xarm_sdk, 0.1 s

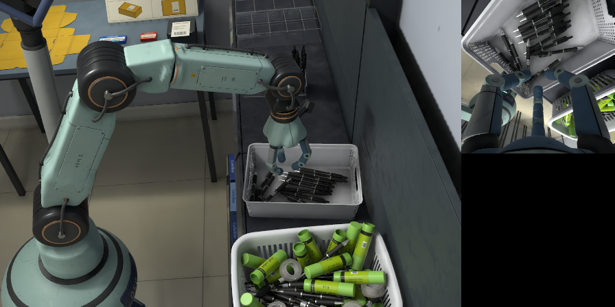R 487 119 132, 1 -1 -100, 31 -95 1, 28, tips 0 -22 146, 19 11 147, -19 11 147. Base. Camera 436 -744 1012, -6 72 -69, 100 1 -8
arm.set_servo_cartesian([486.6, 119.0, 131.9, 179.6, -0.3, 18.3])
arm.set_gripper_position(165)
arm.move_thumb(0.0, -21.7, 146.2)
arm.move_index(19.0, 10.6, 146.6)
arm.move_middle(-18.8, 11.0, 146.7)
base.move(0.0, 0.0, 0.0)

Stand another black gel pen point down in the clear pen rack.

arm.set_servo_cartesian([483.3, 122.7, 131.9, 179.4, 0.1, 44.2])
arm.set_gripper_position(168)
arm.move_thumb(0.0, -22.0, 146.3)
arm.move_index(19.4, 10.7, 146.7)
arm.move_middle(-19.2, 11.1, 146.8)
base.move(0.0, 0.1, 0.0)
